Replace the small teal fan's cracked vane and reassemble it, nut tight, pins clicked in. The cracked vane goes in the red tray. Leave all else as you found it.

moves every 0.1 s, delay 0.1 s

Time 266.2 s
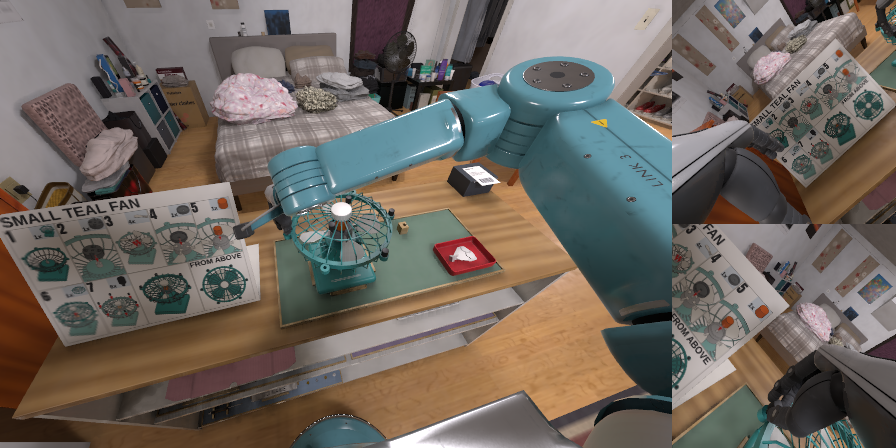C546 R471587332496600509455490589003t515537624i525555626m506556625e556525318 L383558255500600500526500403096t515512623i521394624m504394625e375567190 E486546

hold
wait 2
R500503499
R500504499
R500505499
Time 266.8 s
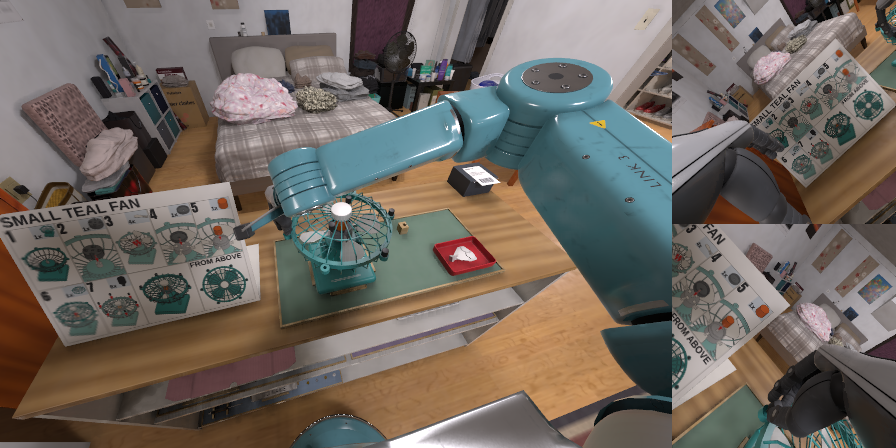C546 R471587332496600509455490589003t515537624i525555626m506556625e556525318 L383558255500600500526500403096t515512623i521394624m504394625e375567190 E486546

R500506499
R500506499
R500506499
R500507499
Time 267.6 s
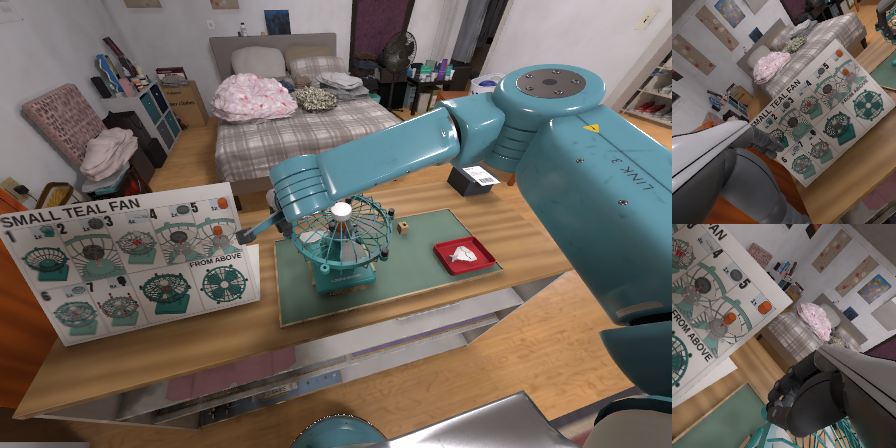C546 R471589332495600509455490589003t515537624i525554626m506556625e555527318 L383558255500600500526500403096t515512623i521394624m504394625e375567190 E486546

R500503499
R500502499
hold
hold
R500500500500500500500
Ri497489496
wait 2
Rt502509497i498494497m500496498
Rt500502500i499499500m500499500
Rt500499500i500501500m500501500
Rt500499500i500501500m500502500
Rt500498500i500502500m500502500
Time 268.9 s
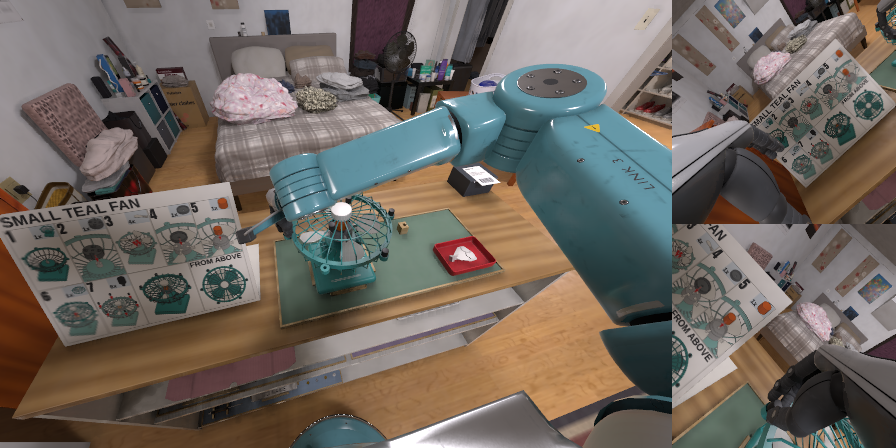C546 R471589332496600509455490589007t515535624i525556626m506557625e556527318 L383558255500600500526500403096t515512623i521394624m504394625e375567190 E486546

Rt500497500i500503500m500503500
Rt500493500i500510499m500507500
Rt500495500i499509499m500508500
Ri499506499m500504500
Ri499501500
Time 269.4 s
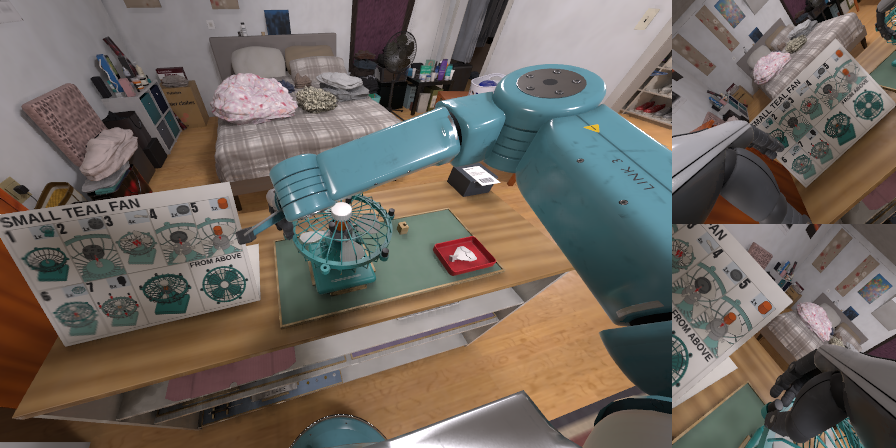C546 R471589332496600509455490589019t515530624i525564625m506564625e556527318 L383558255500600500526500403096t515512623i521394624m504394625e375567190 E486546

R500497500m500499500
R500489499
R500479499i500499500
R500471500
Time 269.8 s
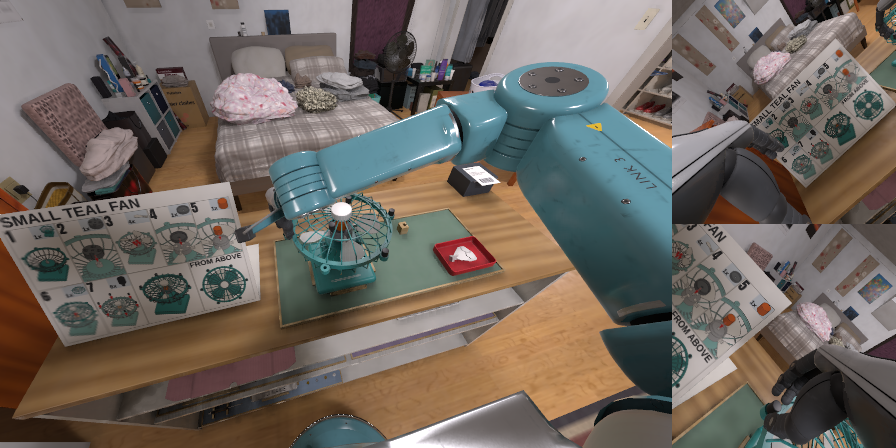C546 R471587332496600509455490589021t515529624i524565625m506565625e556526318 L383558255500600500526500403096t515512623i521394624m504394625e375567190 E486546

R502470501499499500500
R505476503499497500500
R512485507499494500500e519491497
R522493512499489500500
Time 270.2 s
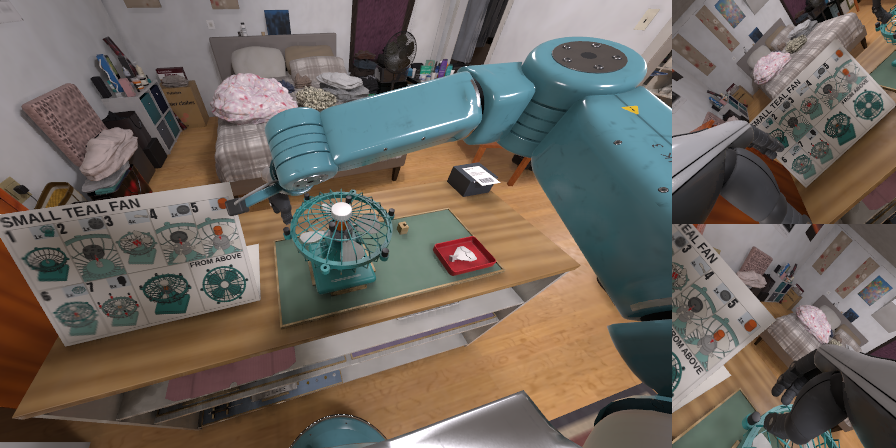C546 R472576332495600508453491588020t515529624i524564625m506565625e559520317 L383558255500600500526500403096t515512623i521394624m504394625e375567190 E486546

R533498517499483501500
R543501522498478501500
R549501525498475502500
R549500526498475502500
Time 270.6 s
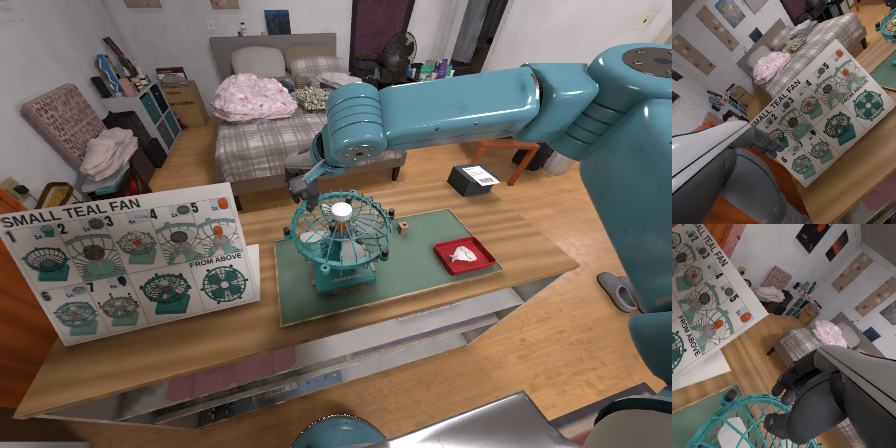C546 R485574339493600505435492575020t515529624i524564625m506565625e578523315 L383559255500600500526500403096t515512623i521394624m504394625e375567190 E486546

R543500524498477502500
R533500518499482501500e524509489
R522503512500488501500e514506493
R511509506500493500500
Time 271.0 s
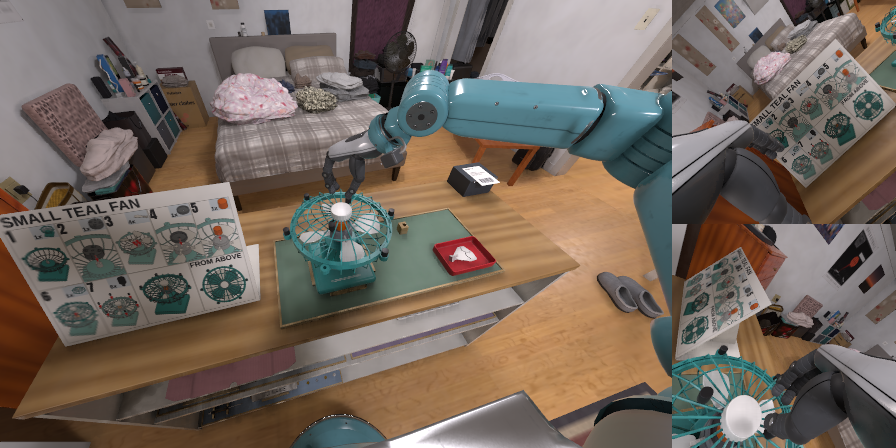C546 R503574348490599500415491551020t515529624i524564625m506565625e595529309 L383558255500600500526500403096t515512623i521394624m504394625e375567190 E486546

R504514502
R501515501
R501513500
hold
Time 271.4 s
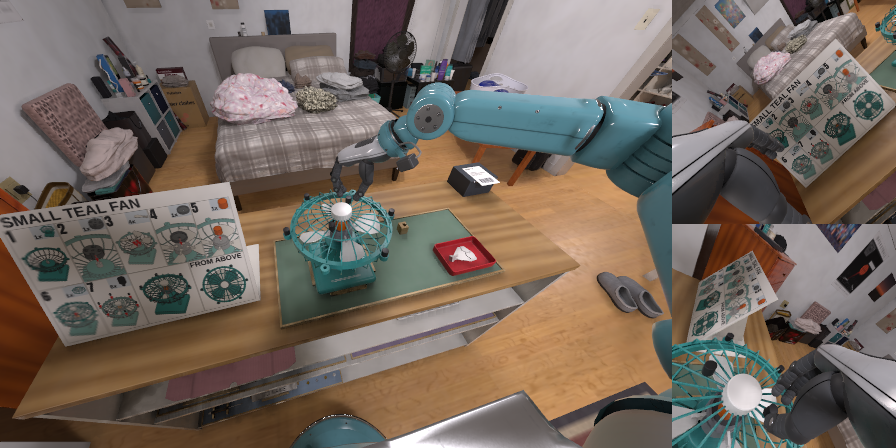C546 R506579350490599499412491546020t515529624i524564625m506565625e597532308 L383559255500600500526500403096t515512623i521394624m504394625e375567190 E486546

hold
hold
Rt500505500i500495500m500496500
Rm500495500
R500501500t500505500i500495500m500495500
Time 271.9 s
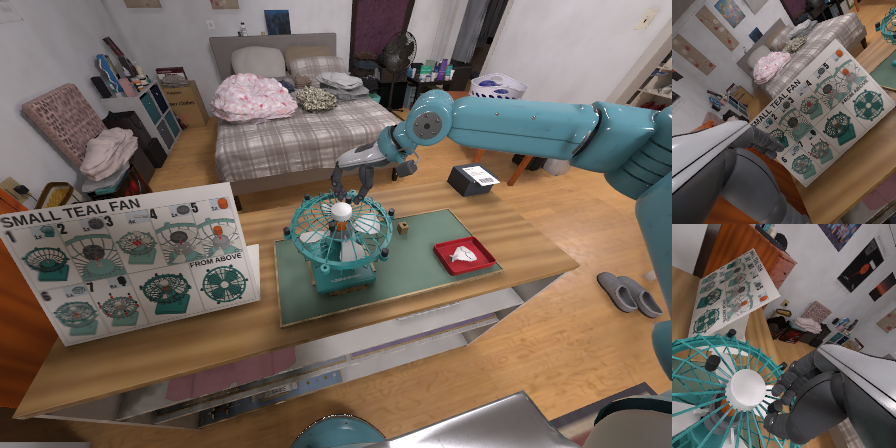C546 R506580350490599499412491546019t515530624i524563625m506564625e597532308 L383559255500600500526500403096t515512623i521394624m504394625e375567190 E486546

Rt500505500i500494500m500495500
Rt500505500i500495500m500495500
Rt500505500i500494500m500495500
Rt501503499i499498499m500499499
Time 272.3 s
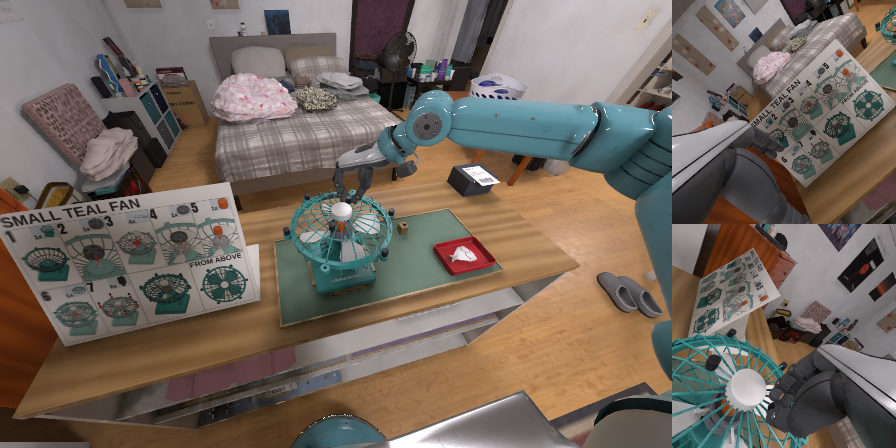C546 R506581350490599499412491546007t515535625i524557626m506558626e597532308 L383559255500600500526500403096t515512623i521394624m504394625e375567190 E486546

Rt501509497i498496498m500497498
Rt502515494i498494497m500494496
Rt502516494i498493497m500493496
R500497500t502516494i498491497m499492496
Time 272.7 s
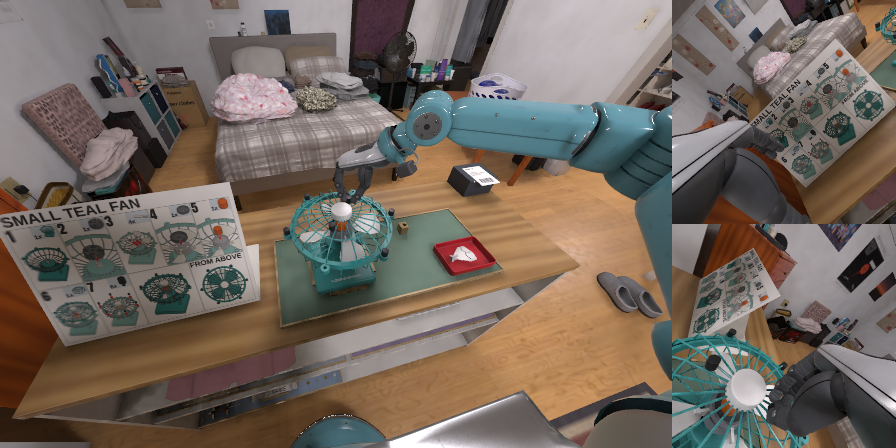C546 R506581350490599499412491546005t515537624i524556625m506558625e597532308 L383559255500600500526500403096t515512623i521394624m504394625e375567190 E486546

R500492500t501515495m499492497
R500488502
R501490506
R503494514501500499500
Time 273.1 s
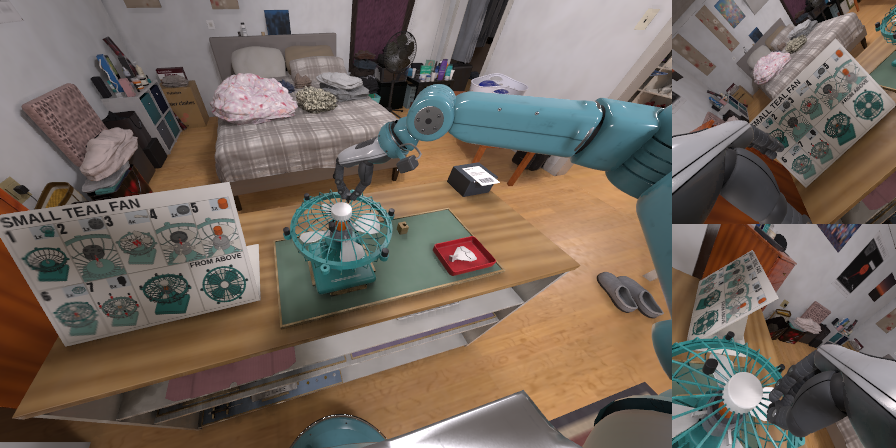C546 R506578350490599499412491546004t515537624i524555626m506557625e597531308 L383558255500600500526500403096t515512623i521394624m504394625e375567190 E486546

R505498527502500499500
R507500535503500499500
R507501537503500499500
R506503531503500499500e486502508
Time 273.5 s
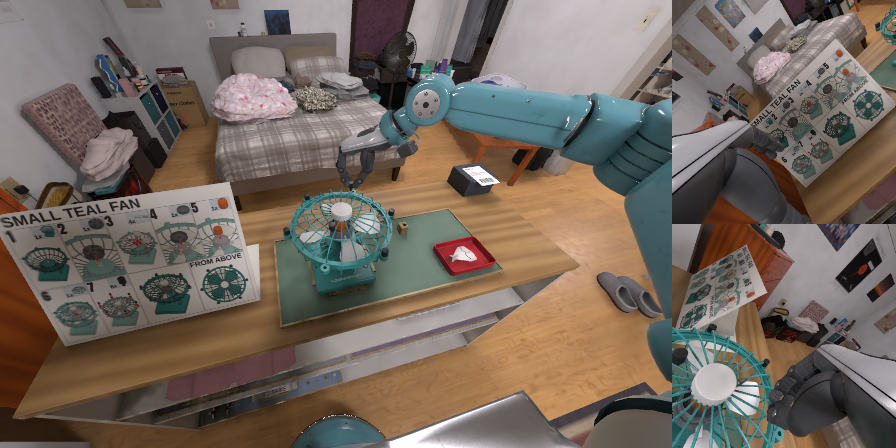C546 R508576360491600501412491546004t515537624i524555626m506557625e594532310 L383559255500600500526500403096t515512623i521394624m504394625e375567190 E486546

R504510521e491503505
R503517511
R501520504
R500516501
